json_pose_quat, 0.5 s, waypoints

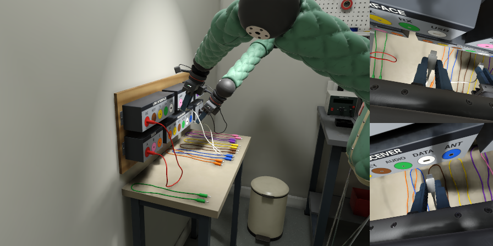R 814 -89 933, 59 0 -81, 0 -100 0, 16. L 815 105 1046, 38 0 -92, 0 -100 0, 16. Base. Camera 424 1116 1321, 34 -89 -30, -93 -36 1
{"right": {"position": [0.814, -0.089, 0.933], "rotation": [0.000, 0.951, 0.001, 0.309], "gripper": 0.016}, "left": {"position": [0.815, 0.105, 1.046], "rotation": [0.001, 0.981, -0.001, 0.196], "gripper": 0.016}, "base": [0.000, 0.000, 0.000]}

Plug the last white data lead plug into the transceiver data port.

{"right": {"position": [0.815, -0.088, 0.930], "rotation": [0.001, 0.952, 0.001, 0.308], "gripper": 0.000}, "left": {"position": [0.817, 0.106, 1.044], "rotation": [0.002, 0.981, -0.001, 0.195], "gripper": 0.000}}
